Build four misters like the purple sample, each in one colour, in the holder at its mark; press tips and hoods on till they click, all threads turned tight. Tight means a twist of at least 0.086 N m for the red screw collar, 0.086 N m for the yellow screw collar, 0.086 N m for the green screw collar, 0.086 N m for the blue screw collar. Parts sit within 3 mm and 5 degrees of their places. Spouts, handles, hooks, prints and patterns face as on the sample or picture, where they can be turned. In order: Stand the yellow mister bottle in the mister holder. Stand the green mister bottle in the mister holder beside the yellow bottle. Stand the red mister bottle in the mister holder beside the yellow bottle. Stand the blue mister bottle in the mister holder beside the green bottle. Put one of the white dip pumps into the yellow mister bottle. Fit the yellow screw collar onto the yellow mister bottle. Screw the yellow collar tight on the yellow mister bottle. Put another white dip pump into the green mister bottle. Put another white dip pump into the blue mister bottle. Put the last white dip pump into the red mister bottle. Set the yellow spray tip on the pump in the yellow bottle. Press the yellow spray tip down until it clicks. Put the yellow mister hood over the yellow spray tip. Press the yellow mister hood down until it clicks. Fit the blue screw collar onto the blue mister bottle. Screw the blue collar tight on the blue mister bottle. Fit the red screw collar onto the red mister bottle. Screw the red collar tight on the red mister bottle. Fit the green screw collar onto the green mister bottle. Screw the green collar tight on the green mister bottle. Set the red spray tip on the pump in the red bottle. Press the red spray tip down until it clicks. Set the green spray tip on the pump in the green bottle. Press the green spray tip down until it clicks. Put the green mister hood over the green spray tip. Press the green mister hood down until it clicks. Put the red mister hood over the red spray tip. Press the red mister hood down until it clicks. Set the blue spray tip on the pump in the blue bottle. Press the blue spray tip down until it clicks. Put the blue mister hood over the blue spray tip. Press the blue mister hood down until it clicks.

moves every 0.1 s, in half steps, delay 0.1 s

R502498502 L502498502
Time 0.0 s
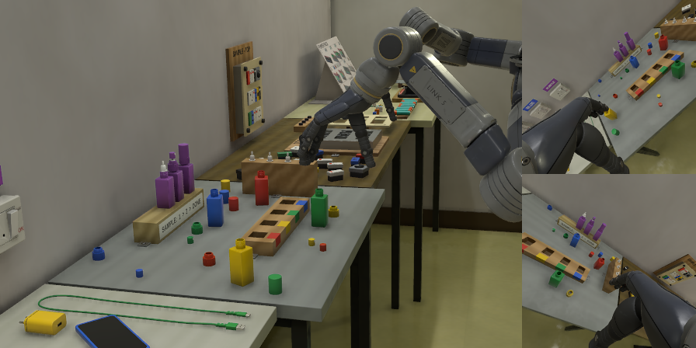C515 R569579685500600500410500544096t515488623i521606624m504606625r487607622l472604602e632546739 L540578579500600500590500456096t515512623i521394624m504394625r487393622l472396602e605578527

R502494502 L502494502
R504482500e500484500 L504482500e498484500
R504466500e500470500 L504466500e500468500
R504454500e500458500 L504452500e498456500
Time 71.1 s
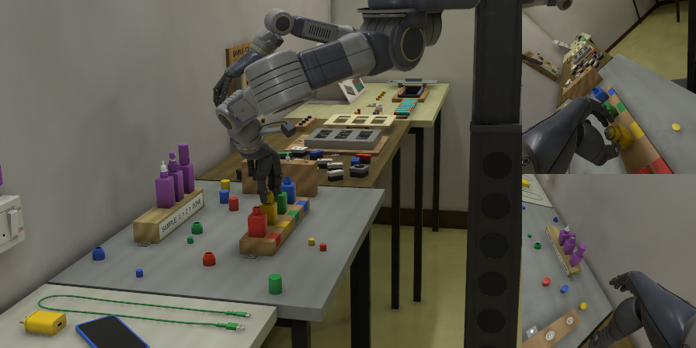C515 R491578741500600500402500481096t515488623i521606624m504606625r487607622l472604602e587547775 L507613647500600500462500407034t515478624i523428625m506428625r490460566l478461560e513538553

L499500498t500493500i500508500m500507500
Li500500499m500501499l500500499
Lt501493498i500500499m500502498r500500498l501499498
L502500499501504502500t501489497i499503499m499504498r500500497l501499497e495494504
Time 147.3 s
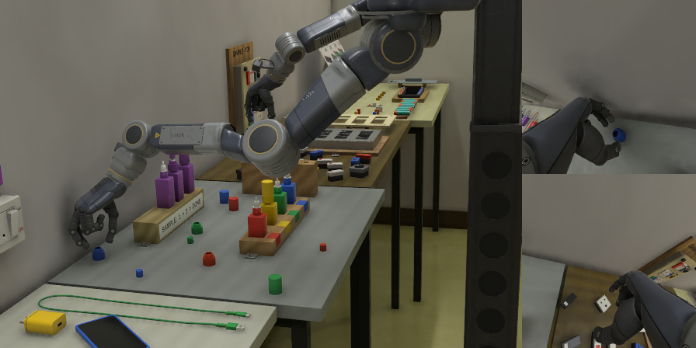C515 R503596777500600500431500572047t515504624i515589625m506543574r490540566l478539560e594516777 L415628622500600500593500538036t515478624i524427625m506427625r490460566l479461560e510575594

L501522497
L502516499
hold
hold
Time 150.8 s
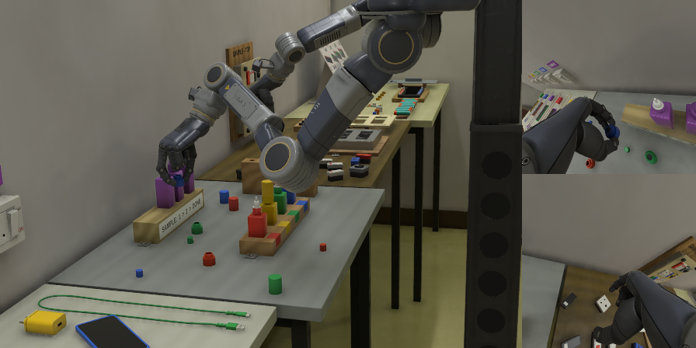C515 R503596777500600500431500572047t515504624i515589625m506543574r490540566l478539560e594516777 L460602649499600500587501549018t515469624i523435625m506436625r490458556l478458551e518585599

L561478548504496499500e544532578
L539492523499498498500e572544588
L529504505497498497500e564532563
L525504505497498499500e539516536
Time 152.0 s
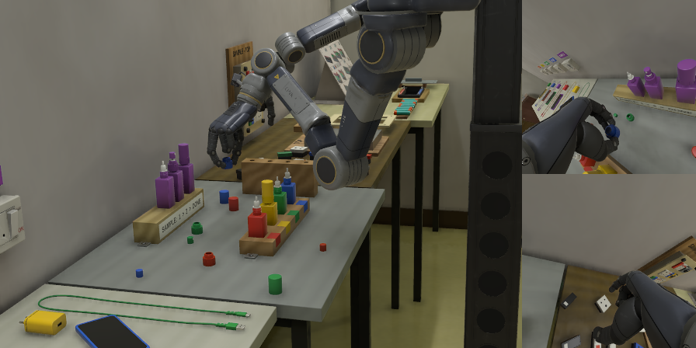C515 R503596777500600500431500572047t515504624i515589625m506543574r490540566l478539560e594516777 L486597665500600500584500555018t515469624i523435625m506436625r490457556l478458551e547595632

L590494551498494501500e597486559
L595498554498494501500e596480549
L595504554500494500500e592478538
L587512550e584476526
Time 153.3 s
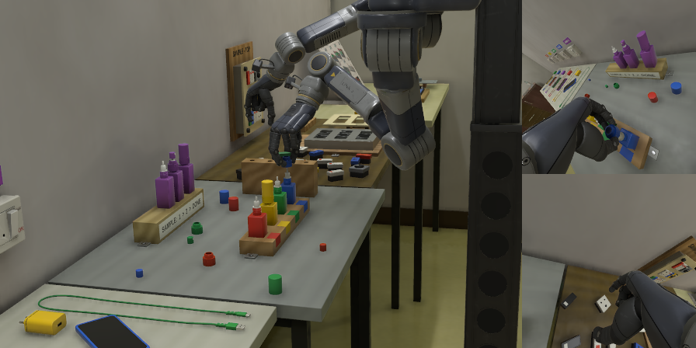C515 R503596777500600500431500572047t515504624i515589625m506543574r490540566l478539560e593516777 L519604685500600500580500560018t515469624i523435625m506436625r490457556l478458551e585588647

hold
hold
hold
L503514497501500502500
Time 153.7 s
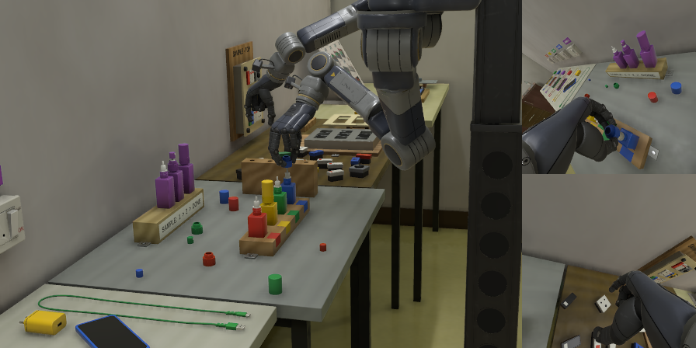C515 R503596777500600500431500572047t515504624i515589625m506543574r490540566l478539560e593516777 L519604685500600500580500560018t514469624i524436625m506436626r490457556l478458551e585588647

L505528496
L503532497501500502500
L501532497
L501524497t502490497
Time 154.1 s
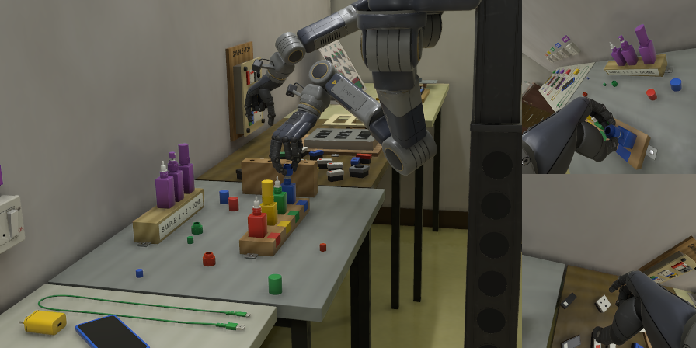C515 R503596777500600500431500572047t515504624i515589625m506543574r490540566l478539560e593516777 L519609685499600500580501560018t514469624i524436625m506436626r490457556l478458551e585590644

L501516497
L501508497
hold
hold
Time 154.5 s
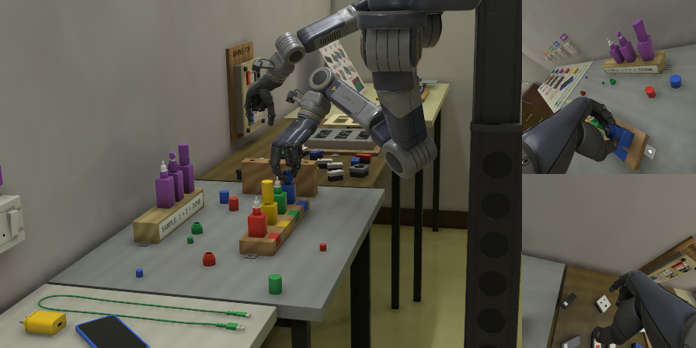C515 R503596777500600500431500572047t515504624i515589625m506543574r490540566l478539560e593516777 L519612685499600500580501560018t515469624i524435625m506436625r490457556l478458551e585591642

L501500497500526500500
L501500497500556500500
L501500496500582500500
L499500496501600502500
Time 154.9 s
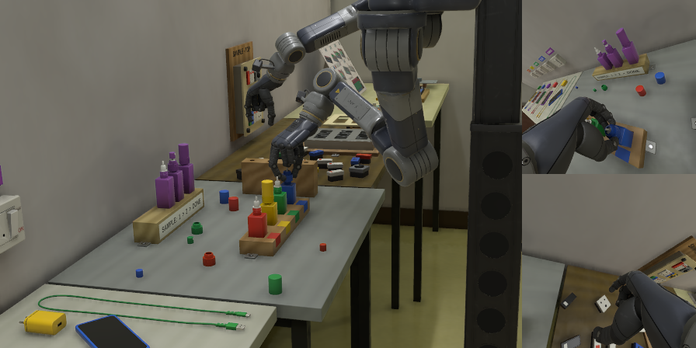C515 R503596777500600499431500572047t515504624i515589625m506543574r490540566l478539560e593516777 L519613685499600500594501535018t516469624i524435625m506436625r490457556l478458551e584595637

L499500496501606502500e446542396
L501500496500608500500
L503502495498608501500
L501500497498608501500
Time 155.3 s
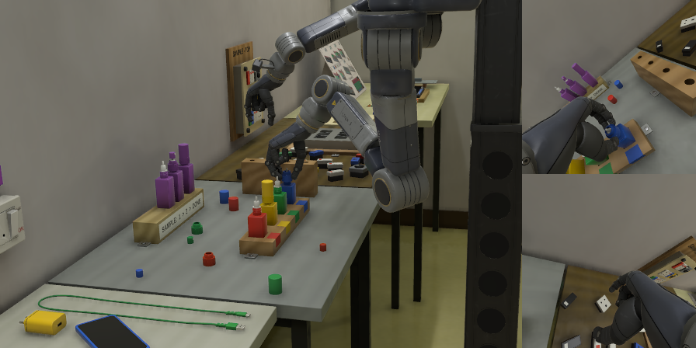C515 R503596777500600500431500572047t515504624i515589625m506543574r490540566l478539560e593516777 L519613684499600500590501457018t516469624i524435625m506436625r490457556l478458551e575603616

L499500498500606500500
L499500498500604500500
L499500498500602500500
L500500500500604500500
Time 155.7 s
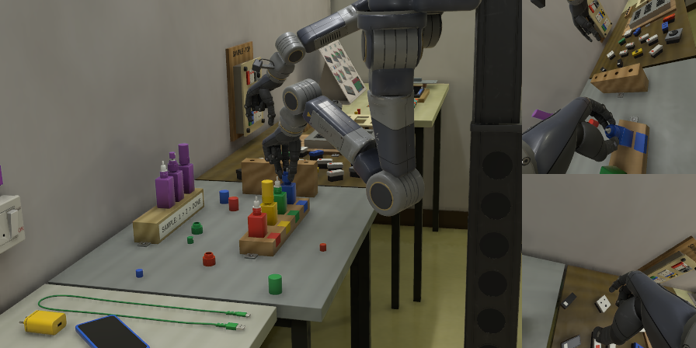C515 R503596777500600500431500572047t515504624i515589625m506543574r490540566l478539560e594516777 L519613684499600500532500405018t516469624i524435625m506436625r490457556l478458551e572604613

L500500500500606500500e462476592
L500500500500606500500
L499500498501584502500
L499500496501554502500
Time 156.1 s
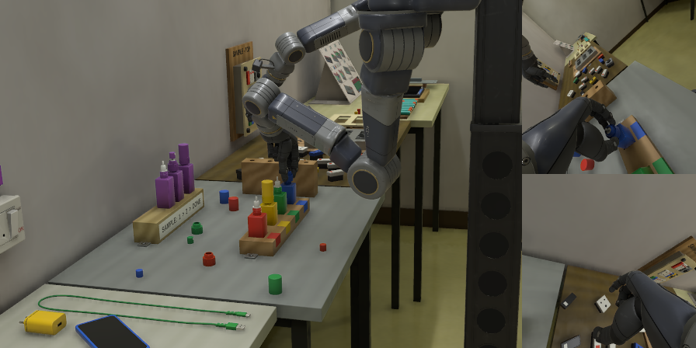C515 R503596777500600500431500572047t515504624i515589625m506543574r490540566l478539560e594516777 L518613685499600501452500412018t516469624i524435625m506436625r490457556l478458551e562598633

L501498497500536500500e468492510
L502498499500532500500e453500484
L502498499501532502500e438502463
L501500497500532500500e435498460
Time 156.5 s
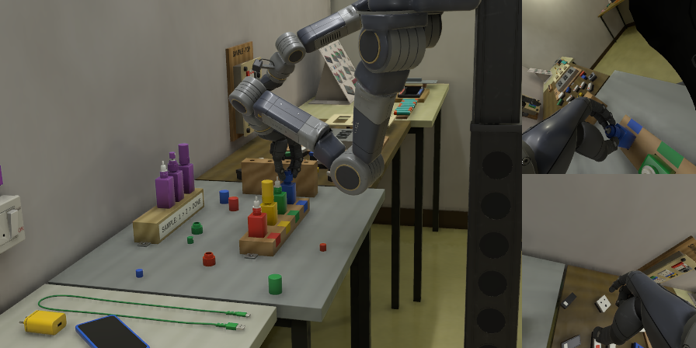C515 R504596777500600500431500572047t515504624i515589625m506543574r490540566l478539560e594516777 L518613685499600501432500426018t516469624i524435625m506436625r490457556l478458551e555597632

L502500499500536500500i499505499m499506497e432492465
L502500499500544500500e425484469
L502500499498548501500e422474472
L501500497498550501500e424466480
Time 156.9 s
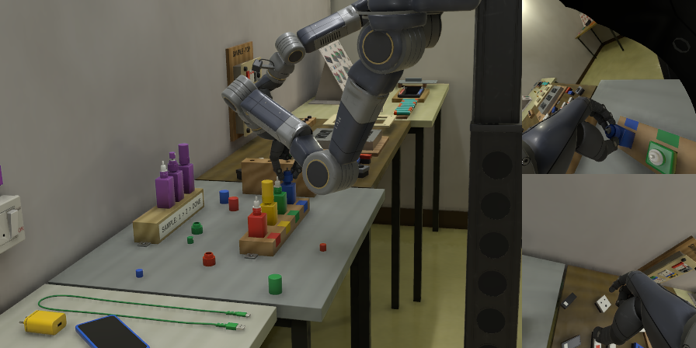C515 R503596777500600500431500572047t515504624i515589625m506543574r490540566l478539560e594516777 L518613685499600501413499450018t516469624i524435625m505437625r490457556l478458551e540596624

L503500497500556500500e424458486
L504500499500572500500e413440496
L504500499500586500500e405418511
L502500499498596501500t499490498m501505499e412400526
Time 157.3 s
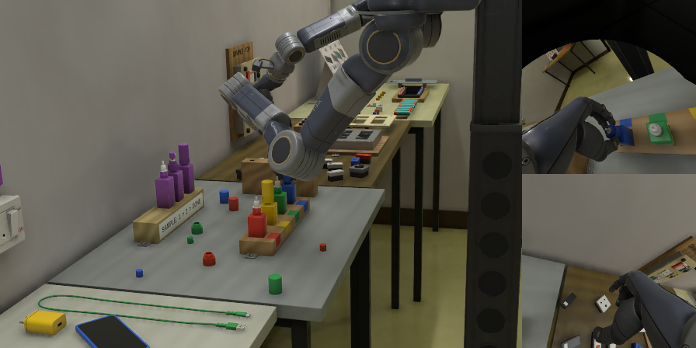C515 R503596777500600500431500572047t515504624i515589625m506543574r490540566l478539560e594516777 L519613685498600501400498497018t516469624i524435625m505437625r490457556l478458551e523586621

L504500499498604501500e428390544
L504500499500606500500e451392556
L503500497500606500500e471402562
L503502497498590501500e489426552
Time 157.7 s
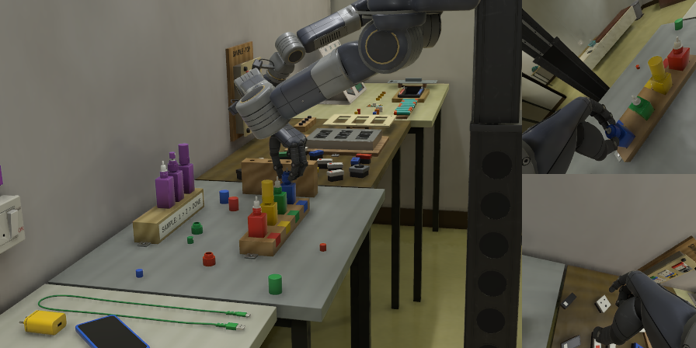C515 R503596777500600500431500572047t515504624i515589625m506543574r490540566l478539560e594516777 L519613685499600501427498568018t516469624i524436625m507436625r490457556l478458551e507563630

L503502497498566501500e499454536
L503500497500538500500
hold
L501500497500502500500
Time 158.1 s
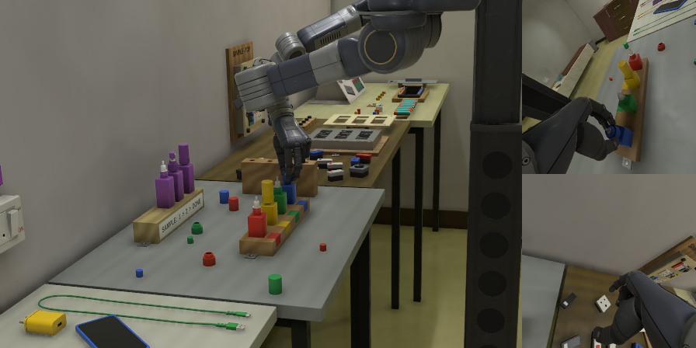C515 R503596777500600500431500572047t515504624i515589625m506543574r490540566l478539560e594516777 L519613685499600501462499592018t516469624i524436625m507436625r490457556l478458551e505552638

hold
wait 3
L503502497
hold
hold
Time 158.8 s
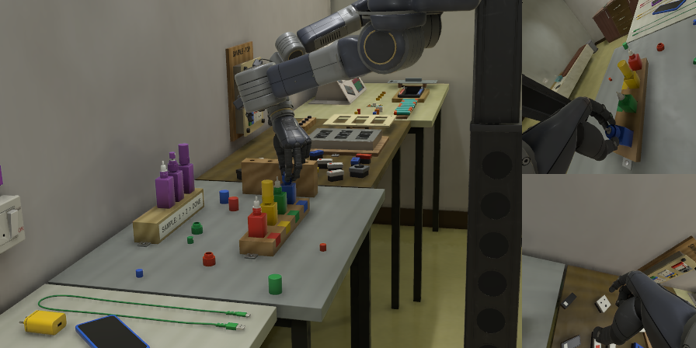C515 R503596777500600500431500572047t515504624i515589625m506543574r490540566l478539560e594516777 L519613685499600501462499592018t516469624i524436625m507437625r490457556l478458551e506552638

L501500497t499491497i499504499m499504498e499492503
L501500497500496500500t500496499i500502500m500502499e497486503
L501500497500474500500t500501500i500499500m500499500
L501500497502446499500t500502500i500498500m501498500
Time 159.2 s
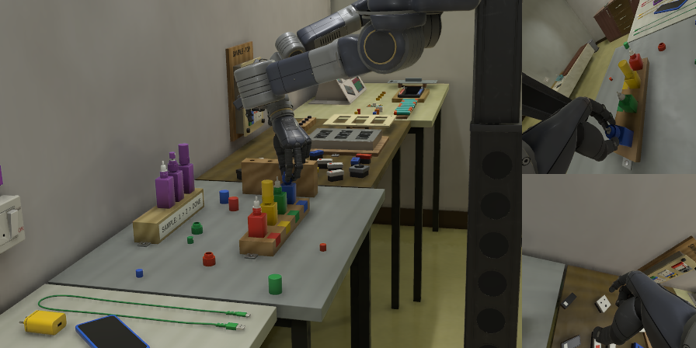C515 R503596777500600500431500572047t515504624i515589625m506543574r490540566l478539560e594516777 L519613685498600500458499591019t516470624i524435625m506436625r490457556l478458551e505551638

L501500497502422499500t500503500i500497500m500497500
L501500496502404499500t500504500i500496500m500496500e485528440
L501498496502396499500t500506500i500494500m500493500r500502504l501502502
L501498497502396499500t500505500i500496500m500495500r500501503l500501503
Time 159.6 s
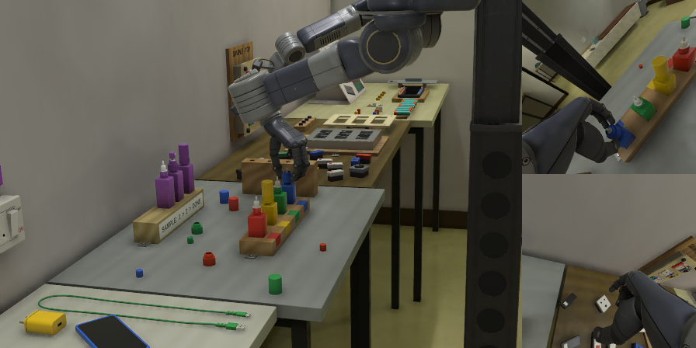C515 R503596777500600500431500572047t515504624i515589625m506543574r490540566l478539560e594516777 L519613685498600501413498549028t515474624i524431625m507432625r490457556l478458551e503556629

L501498497502396499500r500502507l500502506e497540406
L501498497502396499500r500501505l500501504
L501498497501396497500r500500504
L501500497501394497500r500500502l501500502e526542405
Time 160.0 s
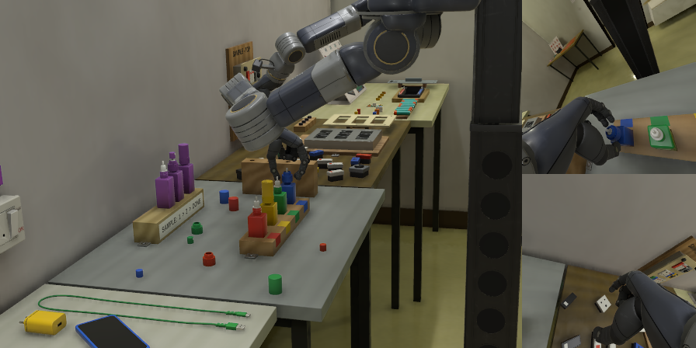C515 R503596777500600499431500572047t515504624i515589625m506543574r490540566l478539560e594516777 L519613685499600500407499463035t515478624i524428625m507428625r490459563l478461557e504567603

L501500496502394499500r500500502
L503498497502396499500
L503498497502396499500l500500501
L503500497500396500500r500501501
